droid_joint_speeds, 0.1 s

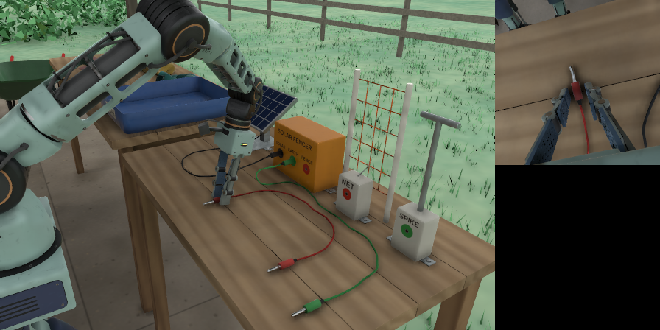R joints 9 53 40 87 -28 67 -145, 498 156 884, -26 0 -97, -3 100 0, 31. Torso joints 361. Base. Camera 90 -678 1415, 45 78 -44, 86 -50 0

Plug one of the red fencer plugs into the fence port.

[0.00, 0.00, 0.00, 0.00, 0.00, 0.00, 0.00, 1.00, 0.000, 0.000, 0.000, 0.00]
